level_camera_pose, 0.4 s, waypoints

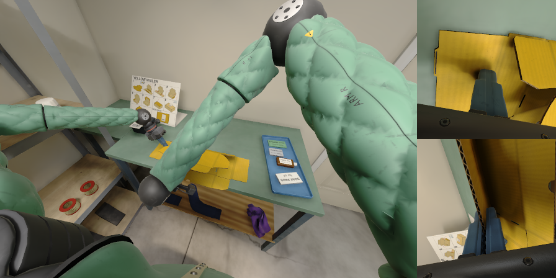R -97 478 370, 26 51 82, -15 86 -49, 2. L -257 590 601, 45 88 -15, 84 -47 -27, 0. Base. Head 17 41. Camera 1445, 0 67 75, 100 0 0
R476620343526551582485586451002 L436648400545588485584453473000 B500500500 E500500

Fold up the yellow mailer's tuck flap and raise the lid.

R479608351522567571480575436000 L436650400544589486584453473000
